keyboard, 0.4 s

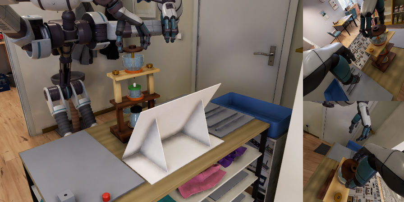R -89 173 1058, 0 100 2, 86 -1 51, 91, tips 22 2 153, 30 114 155, 6 113 154. L 77 165 1234, 0 100 0, -17 0 99, 59, tips 21 -18 153, 34 -98 154, 9 -98 154. Base. Camera 588, -1 38 93, 100 3 0

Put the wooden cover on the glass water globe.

R> f9 x15
